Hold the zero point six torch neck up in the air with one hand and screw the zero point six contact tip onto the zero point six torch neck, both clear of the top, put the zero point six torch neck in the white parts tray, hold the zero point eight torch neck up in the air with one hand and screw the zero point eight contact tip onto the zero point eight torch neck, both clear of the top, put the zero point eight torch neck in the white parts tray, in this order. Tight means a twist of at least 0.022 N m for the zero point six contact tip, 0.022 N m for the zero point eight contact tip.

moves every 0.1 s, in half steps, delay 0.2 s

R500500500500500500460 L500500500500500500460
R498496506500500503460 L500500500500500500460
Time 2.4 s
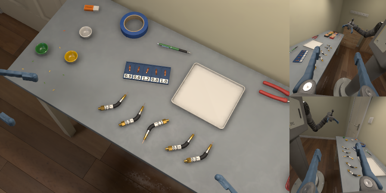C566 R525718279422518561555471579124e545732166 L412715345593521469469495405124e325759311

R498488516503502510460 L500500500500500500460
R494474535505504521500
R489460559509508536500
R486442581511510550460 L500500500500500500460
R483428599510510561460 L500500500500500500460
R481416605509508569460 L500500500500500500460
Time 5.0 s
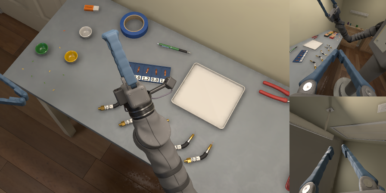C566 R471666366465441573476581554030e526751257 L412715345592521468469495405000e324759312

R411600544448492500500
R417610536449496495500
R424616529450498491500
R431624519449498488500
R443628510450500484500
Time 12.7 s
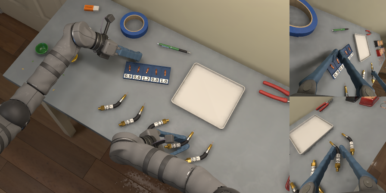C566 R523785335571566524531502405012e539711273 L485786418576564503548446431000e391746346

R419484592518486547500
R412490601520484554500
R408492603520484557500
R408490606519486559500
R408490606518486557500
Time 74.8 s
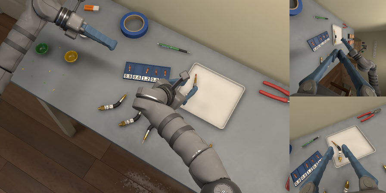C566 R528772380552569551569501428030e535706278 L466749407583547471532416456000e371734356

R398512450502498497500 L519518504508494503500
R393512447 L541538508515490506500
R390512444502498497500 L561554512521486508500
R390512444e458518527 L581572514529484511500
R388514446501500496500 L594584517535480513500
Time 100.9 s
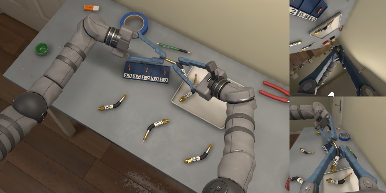C566 R518758395435535567565482573013e536704277 L507757399591525468539426555004e407736348

L500500500626534453500
L500500500627534454500
L500500500627532454500
L500500500627534454500
L500500500627534454500e500498500
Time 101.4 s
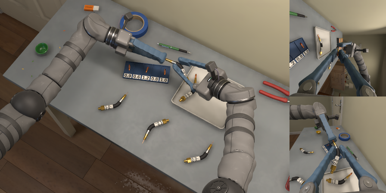C566 R518758395435535567566482573013e536704277 L508757399591524467511408461004e406735349

L500500500627534454500
L500500500626534456500
L500500500625534454500
L500500500625534454500
L500500500627534454500
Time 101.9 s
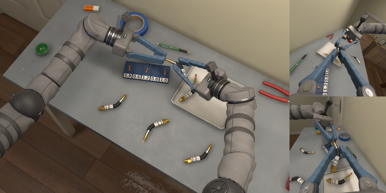C566 R518758395435535567565482573013e536704277 L508757399591524468471482406004e405735349

L500500500621532457500
L500500500584522470500
L500500500543512485500
hold
hold
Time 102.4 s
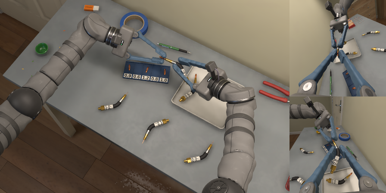C566 R518758395435535567565482573013e536704277 L508757399591524467460568439004e403734350

hold
L500500500500500500510
L500500500500500500507
hold
hold
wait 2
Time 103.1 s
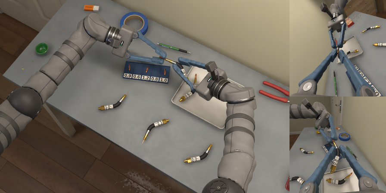C566 R518758395435535567565482573013e536704277 L508757399591524467460573444004e403734350

L500500500497498500500
L500500500481494506500e505506494
L500500500458488514500
L501500498426480528500
L501500498399474538500
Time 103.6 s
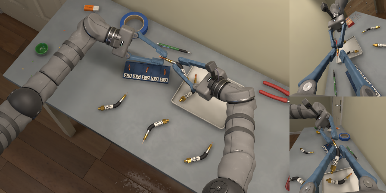C566 R518758395435535567565482573013e536704277 L508757399591524468460570441013e403734350

L500500500382470543500
L500500500374466544500
L500500500373466546500e506506495
L500500500373466546500e507506493
L500500500373466546500e509504494
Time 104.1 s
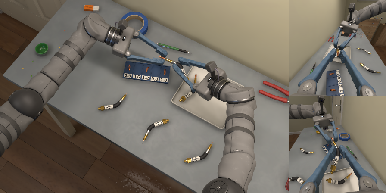C566 R518758395435535567565482573013e536704277 L508757399591524467466502406013e404734349

L500502500373466546500
L500500500373466546500
L501500498373466546500
L500500500373466546500
L500500500373466546500
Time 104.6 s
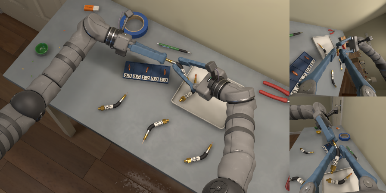C566 R518758395435535567565482573013e536704277 L508757399591524468502417445013e406735348

L500500500373466546500e511500495
L500500500373466546500e512500494
L500500500373466546500e512500494
L500500500373466546500
L500500500373466546500
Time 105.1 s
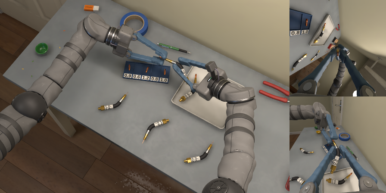C566 R518758395435535567565482573013e536704277 L508757399591524468536415539013e407736347

L500500500373466546500
L500498500373466546500
L500500500373468546500
L500500500373468546500e514496495
L500500500373466546500
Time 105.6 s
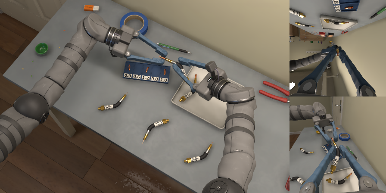C566 R518758395435535567565482573013e536704277 L508757399591525468533499594013e408736347

L500500500373466546500
L501500498373466546500
L500500500373466546500
L500498500379468543500
L500500500416478530500
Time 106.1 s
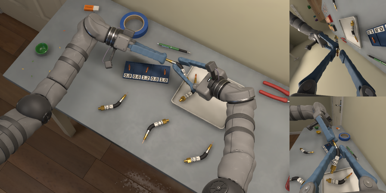C566 R518758395435535567565482573013e536704277 L508757399591525467497583555013e410736346

L500500500457488515500
hold
L500500500497500500500
hold
hold
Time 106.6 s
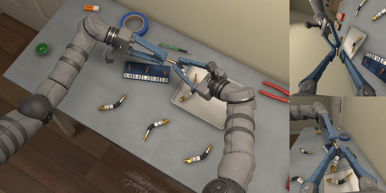C566 R518758395435535567565482573013e536704277 L508757399591525468474597500013e411736345

hold
L500500500500500500487
L502500501503502500500
L502500501520506492500
L500500500541512485500
L500500500574520472500e501502498
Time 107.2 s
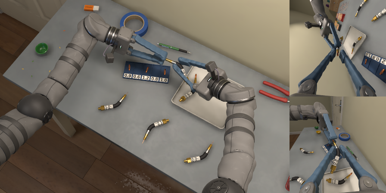C566 R518758395435535567565482573013e536704277 L508757399591524467474597500008e411735346

L500500500601526462500
L500500500619532455500
L500500500625532454500
L500500500627532454500
L500500500627532454500
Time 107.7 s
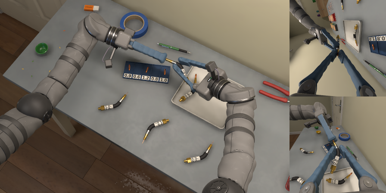C566 R518758395435535567565482573013e536704277 L508757399591524467498584555005e411734346

L500500500627534454500
L500500500627534454500e498498503
L500500500627534454500
L500500500628532452500
L502502501627534451500
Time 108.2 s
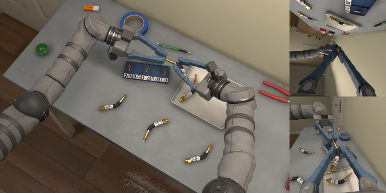C566 R518758395435535567565482573013e536704277 L508757399591525467535500594005e409734347

L499502502626534453500
L502500501627534454500
L500500500627532454500
L500500500628532452500e497504498
L500500500627532451500
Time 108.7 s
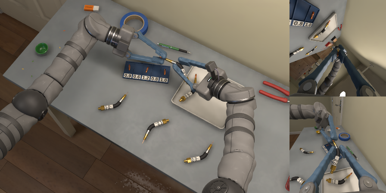C566 R518758395435535567566482573013e536704277 L508757399591524467537416539005e407734348

L500500500626534453500
L500500500627534454500
L500500500627534454500
L500500500628534452500
L500500500626534453500
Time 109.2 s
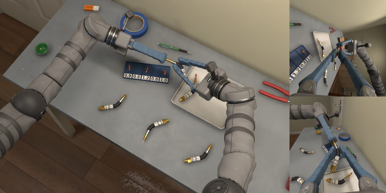C566 R518758395435535567565482573013e536704277 L508757399591524467502417445005e406734349

L502500501626534453500e502498501
L500498500626534453500e503500500
L500498500628534452500
L500498500628534452500
L500500500621532457500
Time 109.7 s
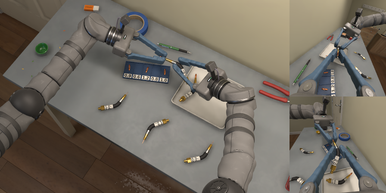C566 R518758395435535567566482573013e536704277 L508757399591524467466501406005e405734349

L500500500584522470500
L500500500543512485500
hold
hold
hold
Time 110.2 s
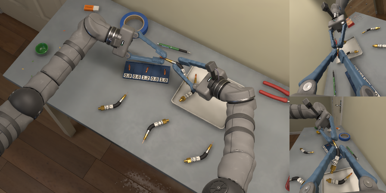C566 R518758395435535567565482573013e536704277 L508757399591524467460572443005e405733350

L500500500498500499510
L500500500500500500507
hold
L500500500500500500500
L500500500497498500500
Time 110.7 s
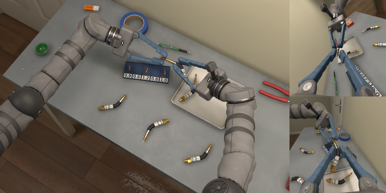C566 R518758395435535567565482573013e536704277 L508757399591524467460573444016e405733350

L500500500481494506500
L500500500459490515500
L500500500426480528500
L500500500397474536500
L500500500379468543500e506506495
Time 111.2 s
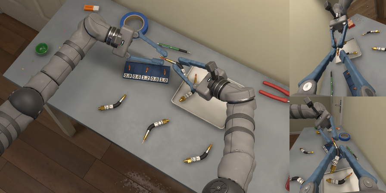C566 R518758395435535567565482573013e536704277 L508757399591524467459561432013e405733350

L500500500373466546500
L501500498373466546500
L500500500374466547500
L500500500373466546500
L500500500372468548500
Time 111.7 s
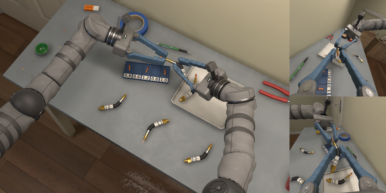C566 R518758395435535567565482573013e536704277 L508757399591524467474471408013e406734349

L500502500372466548500e511500495
L500500500372466548500
L500500500373466546500
L500500500373466546500
L499502502373466546500
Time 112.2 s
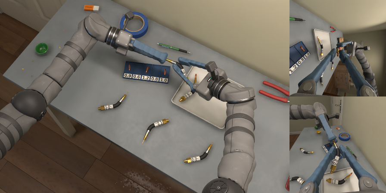C566 R518758395435535567565482573013e536704277 L508757399591524467515405472013e407734348

L500500500372468548500
L500500500372468548500e511498495
L500500500372468548500
L501500498374466547500
L500500500374466547500
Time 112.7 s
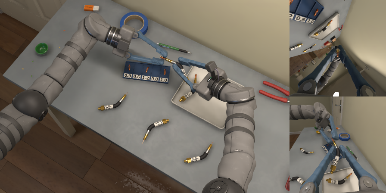C566 R518758395435535567565482573013e536704277 L508757399591524467540435564013e408734348

L500498500373466546500
L500500500372466548500
L500500500372468548500e512496497
L500500500372468548500
L500500500373466546500
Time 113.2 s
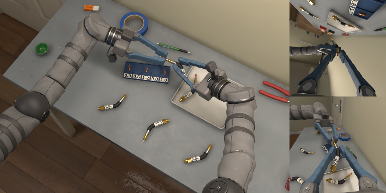C566 R518758395435535567565482573013e536704277 L508757399591524467525530592013e409735347

L501500498373466546500
L500500500373466546500
L500500500379468543500
L500500500415478532500
hold
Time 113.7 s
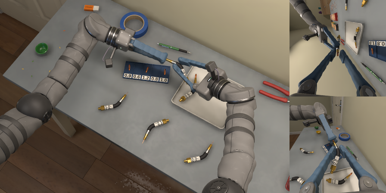C566 R518758395435535567565482573013e536704277 L508757399591524467485595527013e411735346

hold
L500500500497500500500
hold
hold
hold
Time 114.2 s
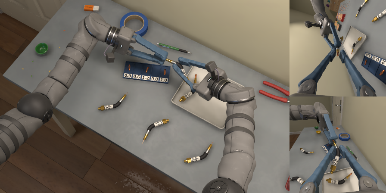C566 R518758395435535567565482573013e536704277 L508757399591524467474596498013e411734346

L500500500500500500487
L500500500503502500500
L500500500520506492500
L500500500542512483500
L500500500574520472500e501500498
L500500500601526462500
L500500500619530455500
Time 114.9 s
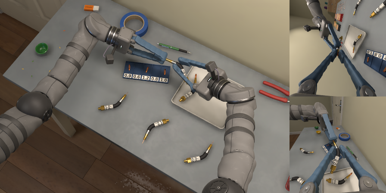C566 R518758395435535567565482573013e536704277 L508757399591524466480597514004e411734347

L500502500625532454500
L500502500627534454500
L500500500627534454500
L500500500626534453500
L500500500626532453500e497502500
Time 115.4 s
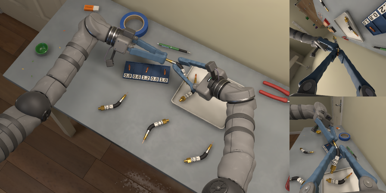C566 R518758395435535567565482573013e536704278 L508757399591524466518550585004e410734347

L500500500627532451500e498504499
L500500500628532452500
L500500500628532452500
L499500502628532452500
L499500502626534453500
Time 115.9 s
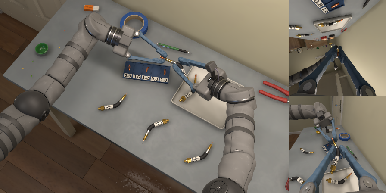C566 R518758395435535567565482573013e536704277 L508757399591524467541452578004e409734348

L502500501626534453500
L500500500626534453500
L500500500627532451500e498502499
L500500500628532452500
L500500500627534451500
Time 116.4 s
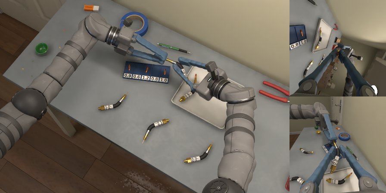C566 R518758395435535567566482573013e536704277 L508757399591524466523403493005e407733349

L500500500628534452500
L500500500626534453500
L500500500626532453500
L500500500626534453500
L500500500628534452500e502498501
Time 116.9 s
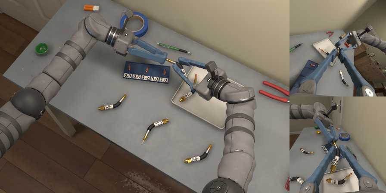C566 R518758395435535567565482573013e536704277 L508757399591524467482451415005e406733349

L500500500628534452500
L500500500627534451500
L500500500619532455500
L500500500584522470500
L500500500543512485500
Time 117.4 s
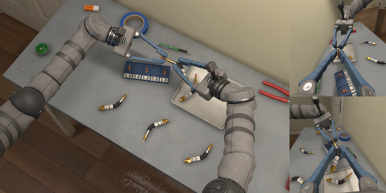C566 R518758395435535567565482573013e536704277 L508757399591524466459548423005e406733350

hold
L500500500
hold
L500500500500500500510
L500500500500500500507
hold
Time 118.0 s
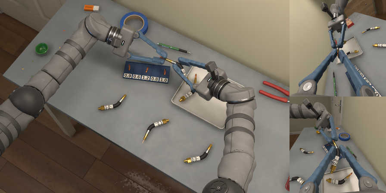C566 R518758395435535567566482573013e536704277 L508757399591524466460571443005e406732350

hold
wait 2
L500500500497498500500
L500500500481494506500
L500500500459488515500
L500500500426480528500
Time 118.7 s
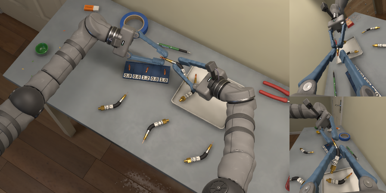C566 R518758395435535567565482573013e536704277 L508757399591524466460571442013e405732350

L500500500399474538500
L500500500381470545500e508502496
L500500500374468547500e509502494
L500500500372466548500
L500500500372466548500
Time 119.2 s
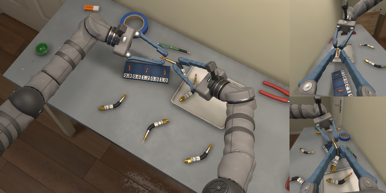C566 R518758395435535567565482573013e536704277 L508757399591524466462520410013e406733350

L500500500372466548500
L501500498372466548500
L500500500373466549500
L500500500374466547500e509504494
L500500500374466547500
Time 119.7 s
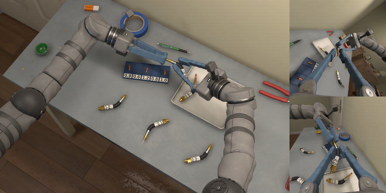C566 R518758395435535567565482573013e536704277 L508757399591524467494427432013e406733349

L501500498372466548500
L500500500372466548500
L500500500372466548500
L500500500373466546500
L500500500373468546500
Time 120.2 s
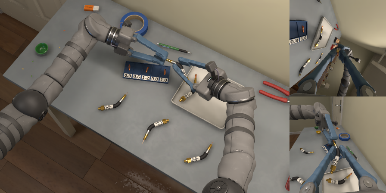C566 R518758395435535567565482573013e536704277 L508757399591524467533408523013e408734348

L500500500372468548500e512496497
L500500500373468549500
L500500500373466549500
L500500500373466549500
L500500500372466548500
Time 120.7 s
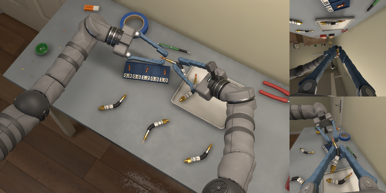C566 R518758395435535567565482573013e536704277 L508757399591524466538482591013e409734348

L500500500372466548500
L500500500373468546500
L500500500373468546500e514496495
L501498498373466546500
L500498500380468546500
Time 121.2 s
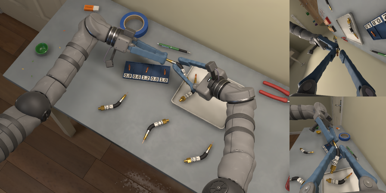C566 R518758395435535567565482573013e536704277 L508757399591524467505574567013e410734347

L500500500415478532500
L500500500455490517500
hold
hold
hold
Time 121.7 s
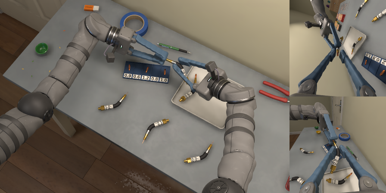C566 R518758395435535567565482573013e536704277 L508757399591524466473596497013e412734346

L500500500500500500487
L500500500504500498500
L500500500520506492500
L500500500541512485500
L502500501574520472500
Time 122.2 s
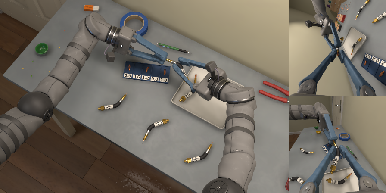C566 R518758395435535567565482573013e536704277 L508757399591524466473596497005e412733346

L500502500601526462500
L500502500619530455500
L500500500624532452500
L500500500626534453500e499500502
L500500500626534453500
